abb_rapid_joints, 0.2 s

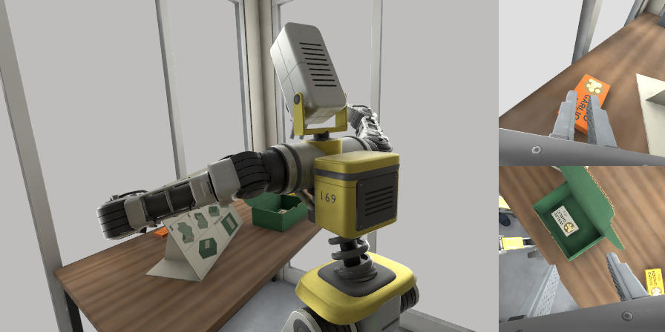R joints 119 48 -89 68 -58 107 -59, 481 -269 371, 0 38 -93, 100 1 0, 60. L joints 53 68 -69 69 -26 36 -86, 580 396 73, 72 -55 -43, -61 -79 0, 14. Torso joints 372. Base. Camera -431 459 438, 88 -45 -17, -46 -88 -7
T_ROB_R: MoveAbsJ [118.5,47.8,-89.2,68.1,-58.3,107.1,-59.2], vmax, fine, tool0;
T_ROB_R: g_MoveTo 60.2;
T_ROB_L: MoveAbsJ [52.8,67.7,-69.2,69.0,-26.4,35.9,-85.7], vmax, fine, tool0;
T_ROB_L: g_MoveTo 14.3;
Set_torso [372.3];
Set_base [0.0,0.0,0.0];

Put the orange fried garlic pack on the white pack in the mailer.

T_ROB_L: MoveAbsJ [50.6,66.5,-67.7,68.2,-24.3,34.5,-88.4], vmax, fine, tool0;
